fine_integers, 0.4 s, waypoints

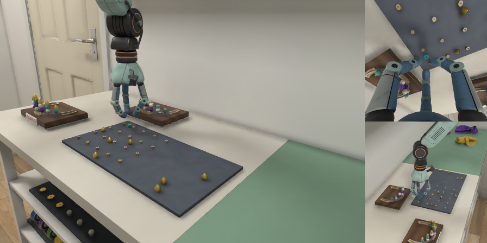R 516 175 56, 1 1 -100, -53 85 0, 23, tips 0 -19 147, 17 10 146, -17 10 146. Base. Camera 57 -414 303, 72 60 -35, 65 -76 4
51644,17534,5631,-8696,30079,41,2263,0,-1927,14668,1667,968,14642,-1675,979,14630,0,0,0

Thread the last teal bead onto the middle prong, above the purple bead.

51523,17280,2075,-8694,30083,45,2287,0,-1987,14592,1600,918,14646,-1604,943,14634,-14,22,-1
